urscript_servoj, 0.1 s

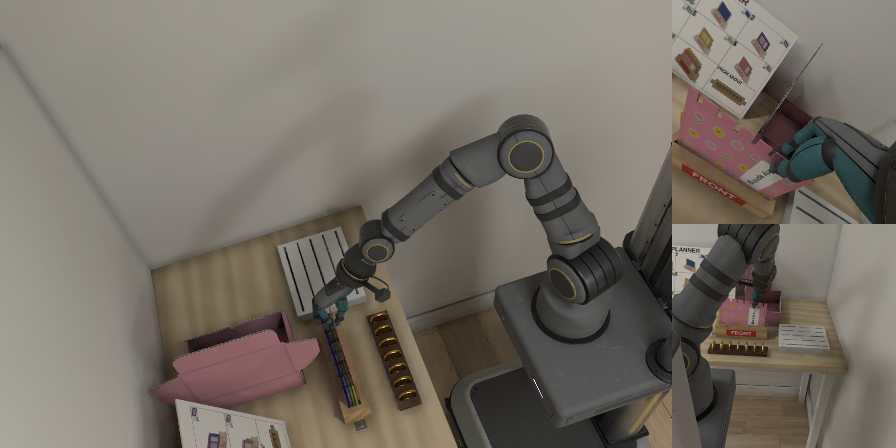R joints -106 -33 -124 113 -12 13 -11, 510 -125 955, 5 19 -98, 99 -10 4, 0, tips 13 33 105, 18 43 106, 4 45 105. Torso joints 572. Base. Camera 544 518 2195, -7 -57 -82, -95 29 -12
servoj([-1.8484, -0.5800, -2.1645, 1.9779, -0.2069, 0.2295, -0.1971])
rq_move(255)
set_thumb([0.013, 0.033, 0.105])
set_index([0.018, 0.043, 0.106])
set_middle([0.004, 0.045, 0.105])
set_torso([0.572])
set_base([0.000, 0.000, 0.0000])

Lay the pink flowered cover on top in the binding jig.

servoj([-1.8937, -0.5770, -2.2113, 1.9932, -0.2226, 0.1893, -0.1831])
set_thumb([0.014, 0.040, 0.102])
set_index([0.017, 0.037, 0.103])
set_middle([0.004, 0.044, 0.104])
